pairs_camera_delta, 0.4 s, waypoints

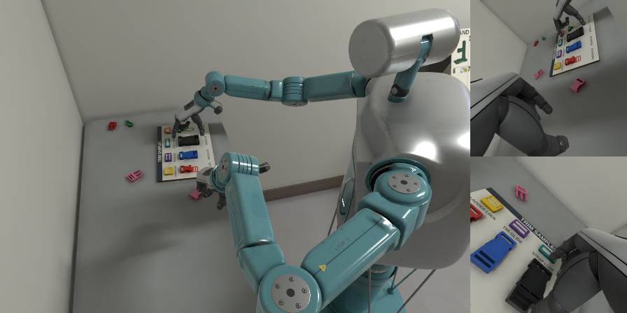R -174 -83 1280, -3 74 67, -99 9 -14, 61, tips 15 -5 124, 15 98 126, 6 43 74. L -59 112 912, -2 74 68, 70 49 -52, 25, tips 15 -19 124, 15 -75 126, 7 -43 74. Base. Camera 852, 2 -74 -67

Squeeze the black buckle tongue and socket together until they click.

R: position x=+0 y=+3 z=+2 rotation rx=+0.0 ry=+0.1 rz=+0.0 grip=-1 thumb thumb_x=+0 thumb_y=+0 thumb_z=+0 index index_x=+0 index_y=+0 index_z=+0 middle middle_x=+0 middle_y=+0 middle_z=-1 | L: position x=+1 y=+0 z=+1 grip=-1 thumb thumb_x=+0 thumb_y=-1 thumb_z=+0 index index_x=+0 index_y=+0 index_z=+0 middle middle_x=+0 middle_y=+0 middle_z=-1 | base forward=+0 left=+0 turn_left=+0.0
